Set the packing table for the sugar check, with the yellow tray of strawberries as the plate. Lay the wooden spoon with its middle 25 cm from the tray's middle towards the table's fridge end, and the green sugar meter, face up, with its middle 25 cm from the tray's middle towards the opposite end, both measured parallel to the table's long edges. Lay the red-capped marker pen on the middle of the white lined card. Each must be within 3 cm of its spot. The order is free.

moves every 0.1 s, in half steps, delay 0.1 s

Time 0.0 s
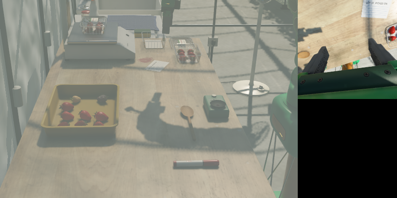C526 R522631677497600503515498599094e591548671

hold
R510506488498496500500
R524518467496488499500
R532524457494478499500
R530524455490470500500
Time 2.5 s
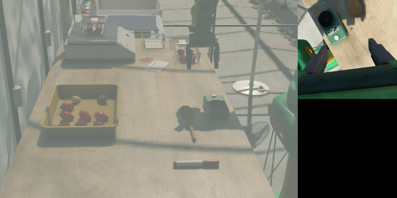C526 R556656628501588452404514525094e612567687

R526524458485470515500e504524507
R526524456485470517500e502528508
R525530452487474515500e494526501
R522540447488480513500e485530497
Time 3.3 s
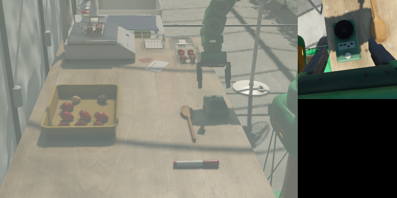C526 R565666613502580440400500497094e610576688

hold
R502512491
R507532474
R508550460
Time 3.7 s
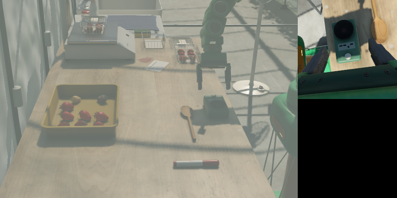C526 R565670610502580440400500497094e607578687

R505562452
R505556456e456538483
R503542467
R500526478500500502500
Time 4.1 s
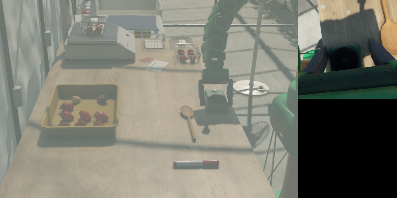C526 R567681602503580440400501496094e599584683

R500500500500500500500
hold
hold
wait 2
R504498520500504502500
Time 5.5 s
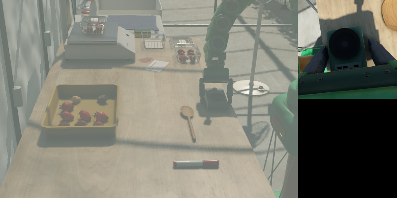C526 R568684615499580440400499500094e607587692

R500500500500500500469
R500500500
hold
hold
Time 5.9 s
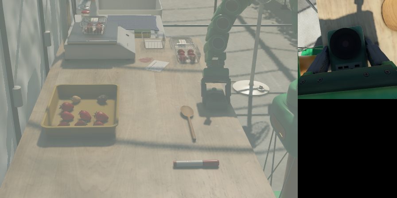C526 R568684615499580440400499500079e607587692

R500496500
R500474500
R498446498
R491422496e528456486
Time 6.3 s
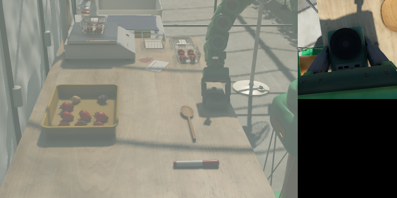C526 R568680615499580440400499500079e610584692

R486414491500500500500
R492444491
R497480495
hold
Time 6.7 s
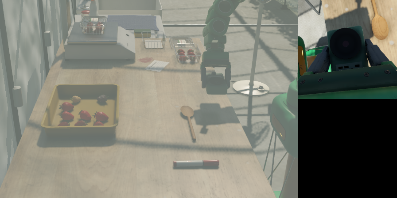C526 R566666614499580441400499500079e613578689

hold
R472498481500504500500
R441496461500508500500
R420496447500516500500e429484451
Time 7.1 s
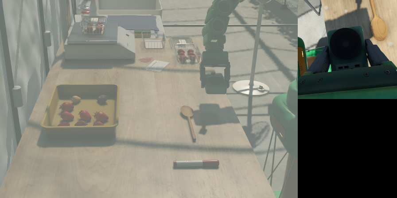C526 R562666611499580440400500501079e607578686

R408496441500528502500e430478439
R401496436501536504500e439488439
R402494438501538504500e446498444
R402494438499540504500e446498437
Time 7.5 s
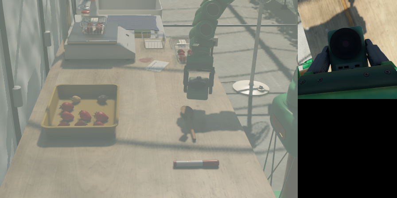C526 R543666598488581443402500522079e593575673

R402494438499540504500e444490428
R404496438498540502500e442486418
R402496438498540502500e442480404
R402496440501540504500e445474393
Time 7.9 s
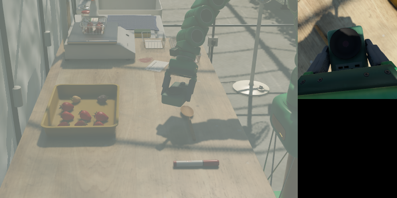C526 R522666584472581448413501548079e580573656

R402494440501540504500e448474384
R406496438498540502500e450478377
R402496440499540504500e454484373
R404494440501540504500e457490370
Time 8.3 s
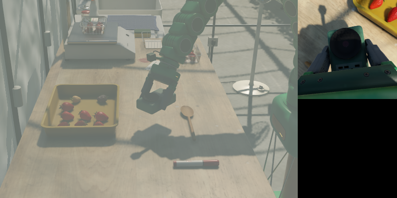C526 R501666571458581459430501572079e569569630

R404494440501540504500e459498370
R406496438499540504500e461506367
R406492438499538504500e463514371
R406496440500538502500
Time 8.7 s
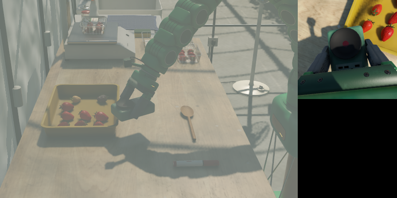C526 R481666558448581473454500589079e560572604

R406492440501540504500
R415498444501536504500
R422498447499532504500
R429504451499528504500
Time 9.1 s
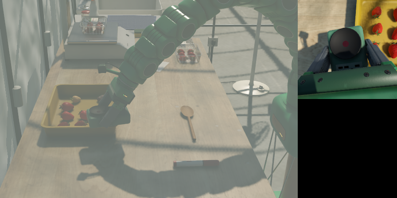C526 R462667546443581488479499598079e553580580

R438514456500522502500
R443514461500518502500
R446526464500514502500
R450544463
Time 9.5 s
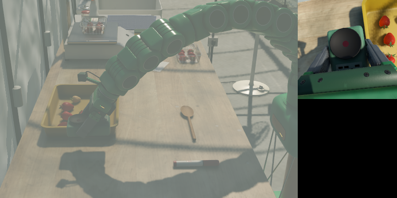C526 R449669537441581497494500600079e546595564

R455556468
R472556481
R488544492
R496524499
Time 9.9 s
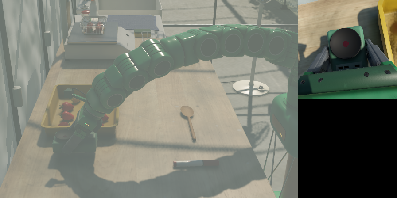C526 R441682532441581499496499600079e541608558

R500512500
R500504500500502500500
hold
hold
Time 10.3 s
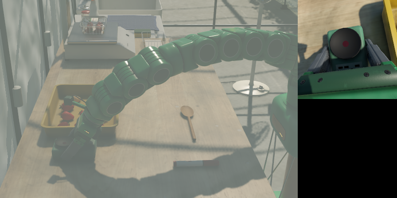C526 R441684531441580499497499600079e541610557

hold
R500500502500500500515
hold
R502498500
hold
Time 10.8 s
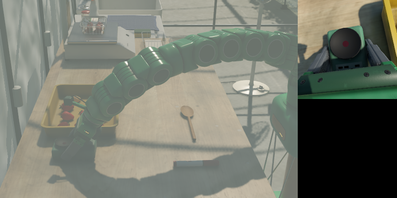C526 R441684532441580499497499600079e541610557

hold
hold
R502496502
R515474501
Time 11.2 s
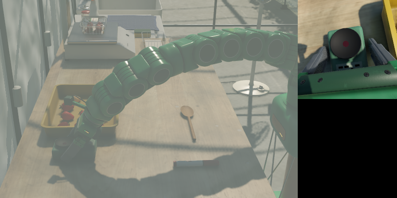C526 R441684531441580499497499600094e541609557

R530452498
R552448495
R568454494
R580460492500500500500
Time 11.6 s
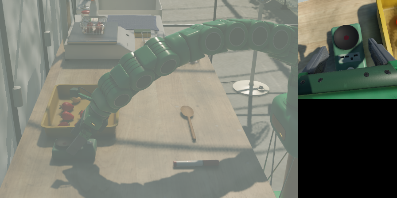C526 R450675531440580499497499600094e549595560

R591470487
R601480485500500500462
R605486485
R607494484500500500500
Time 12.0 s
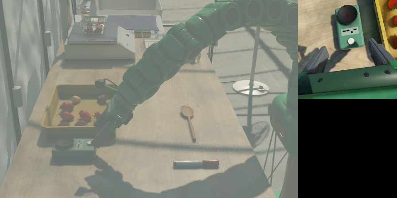C526 R470669529440580498497500600083e562580563

R607496484
R609500484
R609498484
R609500484502500500500
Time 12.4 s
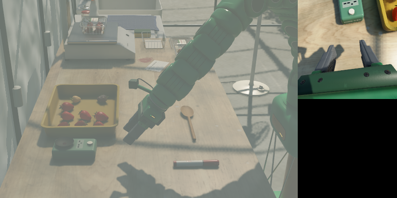C526 R494668525439579498497500600056e579571560

R609500484
R607500482500500500500
R609500482
R609500482
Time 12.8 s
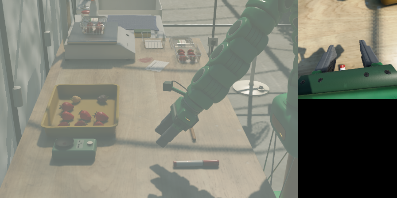C526 R518668522438578498496500600056e599566553

R609506482
R596514480500502500500
R574530483
R548532486
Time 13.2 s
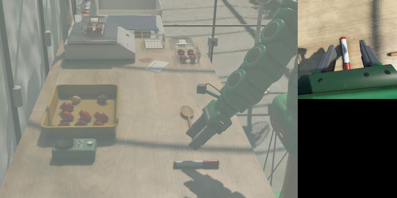C526 R540670519437578498497500600056e618566547

R521518492
hold
hold
R489522494
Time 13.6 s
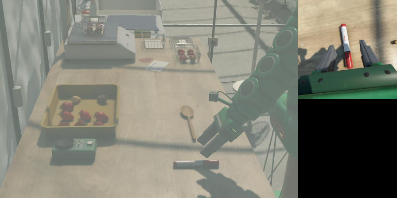C526 R544674518438578499497500600056e619568545

R476544493500498500500
R474546495
R479538498
R485526497
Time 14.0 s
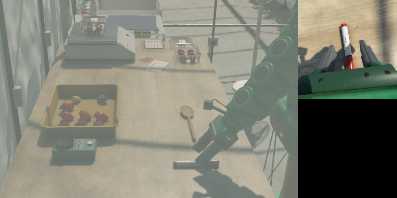C526 R540682517438578498497499600056e615575540

R491514498
R496506499
hold
hold
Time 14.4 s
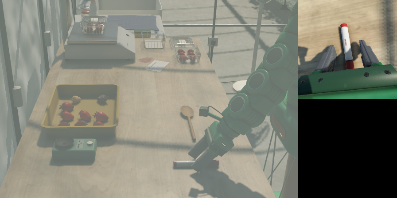C526 R538685517438578498497500600056e614577539

R500498500500500500460
R500498500500500500460
R500500500500500500460
R500500500500500500469
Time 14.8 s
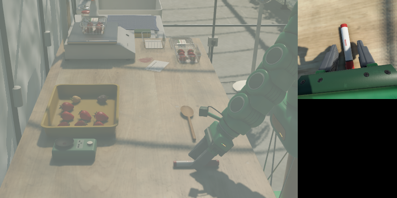C526 R538685517438578498497500600031e614577539

hold
hold
R500494500
R500472502
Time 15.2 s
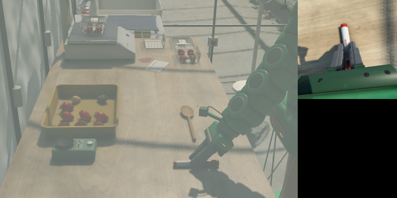C526 R538685517438578498497500600016e614577539

R501446504
R500424510
R499418516
R498446513
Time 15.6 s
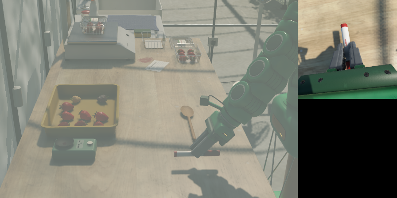C526 R538672518438578498496500600016e613565549

R499480504
hold
hold
R497498535e505496515
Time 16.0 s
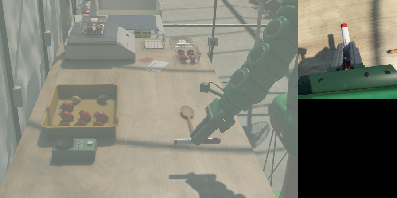C526 R538667519438578498497500600016e613563551

R492496571500502500500e507490533
R489496594500504500500e503486546
R489498606502506498500e500488551
R488496613502508498500e500488551
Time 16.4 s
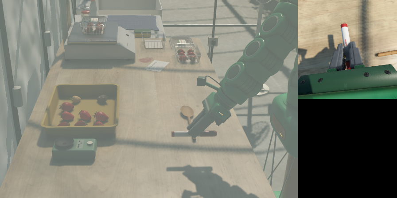C526 R536667535438578499498500600016e614561560

R488494611500510500500e498488549
R489498615502512500500e497492546
R488496611502512500500e497494544
R488494611500512500500e495494544
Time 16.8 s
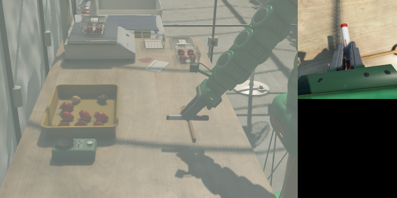C526 R532666559438579504505500600016e614559570

R488498613500512500500e493496544
R488498611500510500500
R488496611502510500500
R490498610502512500500
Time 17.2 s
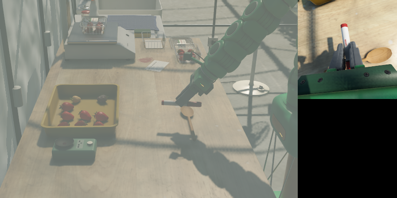C526 R529665584439579508513500599016e611558580

R490500610500512500500
R490500612500512500500
R490500612502510500500
R488500611502510500500
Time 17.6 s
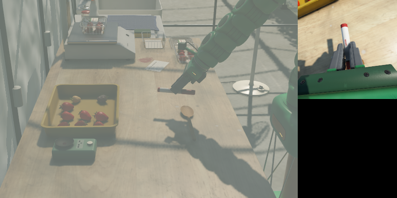C526 R526665608440579513522500598016e607559590

R488498613502512502500
R488498611500512502500
R489500608500510500500
R490500610500510500500
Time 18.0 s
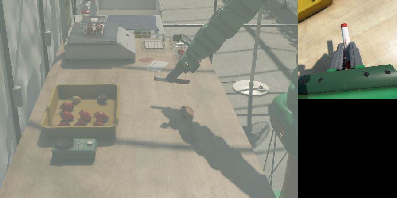C526 R523665632441579518530500596016e600560601

R490498610500512502500
R488498611502512502500
R488500611502510500500
R490500610500510500500
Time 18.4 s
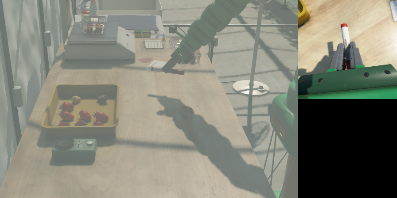C526 R520665657443579523537499593016e592560617

R492498610500510502500
R490498610502510502500
R487498609502512502500
R487502609500512500500
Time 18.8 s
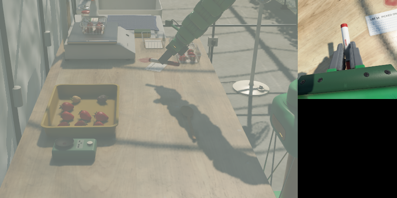C526 R517665681445579528544499590016e586559637

R489508608500510500500
R487514607500508502500
R486526601500506502500
R491550586e450554537
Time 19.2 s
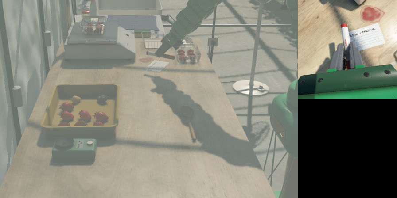C526 R514668705447579531550500586016e582562661

R491564567e440570504
R494560540
R497548513
R498528500
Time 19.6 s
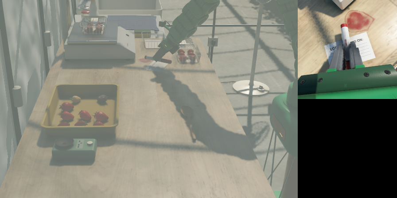C526 R513681718447579532551500586016e572576660

R500514498
R500506498
hold
hold
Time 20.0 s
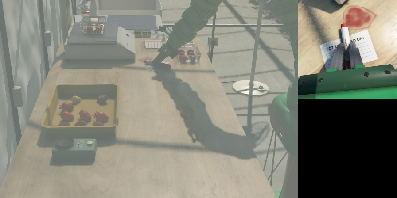C526 R513684717447578532551500586016e570579659

hold
hold
R498500498
hold
R500500498
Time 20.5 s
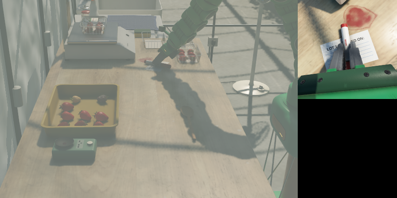C526 R512684717447578532551500586016e570578659

hold
hold
hold
R500500500500500500528
hold
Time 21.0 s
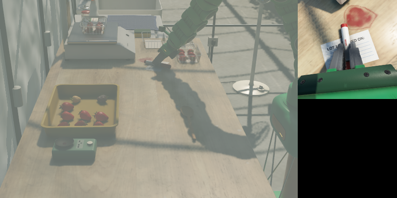C526 R512684717447578532551500586020e570579658

hold
hold
hold
hold
R505484495
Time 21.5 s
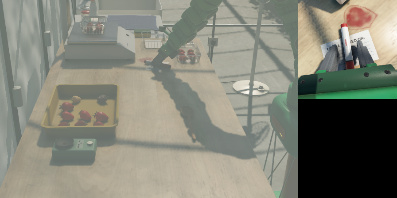C526 R512684717447578532551500586044e570579658

R515460485
R523444461500498500500
R527442431500496498500
R526458415502486498500
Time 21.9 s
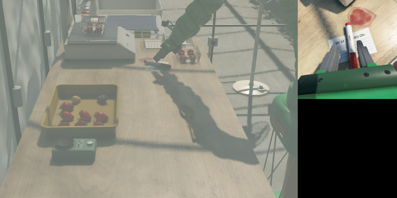C526 R517673708446578531550500587044e579568653

R521474412500474498500
R516486417500464498500e524490448
R511494422500460498500e515502454
R510498429500462498500e511506463
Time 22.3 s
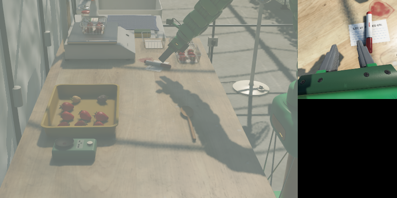C526 R520669690440578518528499596044e584565640

R510500431498462498500e508508470
R510502429498460498508e506510470
R508502429498458498500e502512471
R508502429498460498500e500514471
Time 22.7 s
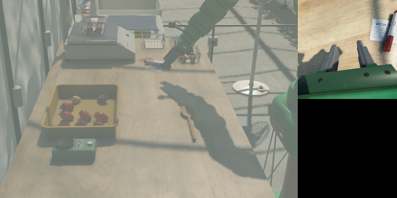C526 R522668675438578500499499600052e586567632

R510502429498460498500e500514471
R512502430500460498500e501514473
R512502430500460498500e499514474
R512502430498460498500e497516474
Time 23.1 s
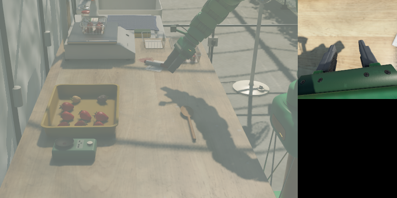C526 R525668659441579483470498595052e587570625

R512502430498460498500e495518476
R512502430498460498500e495518475
R514504430498460498500e494512481
R515504432500460498500e496492499
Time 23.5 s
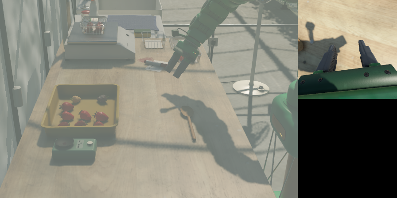C526 R528668644448579466444499583052e586573620

R512502430500460498500e496490499
R512500430498460498500e493504485
R513502432498460498500e491514475
R513502432500460500500e490504482
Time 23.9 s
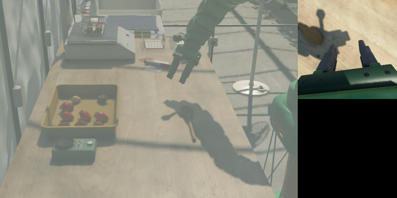C526 R530668629461579453422499563052e586573616

R515502432500460500500e491490494
R515502432498460498500
R515502434500460498500
R515502434500460500500
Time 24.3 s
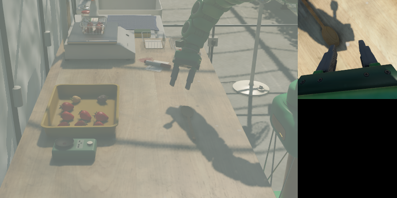C526 R534669614477579444407499537052e584572612

R513502432498462500500e486500482
R513504434500462498500e483496487
R513506434500462498500
R512516428500466500500
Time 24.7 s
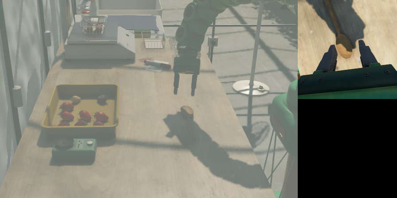C526 R537670600494579439400500509052e581572607

R511528424498474500500
R510526439498484500500
R504512471e500514480
R501502494500498500500
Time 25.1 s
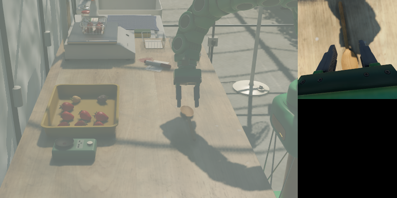C526 R539674587502579439400499496052e580576600

hold
hold
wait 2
R500498502
hold
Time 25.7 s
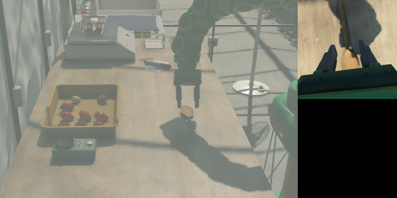C526 R539674588502579439400499495052e580576600

R502500502
hold
R500500500
R499502496
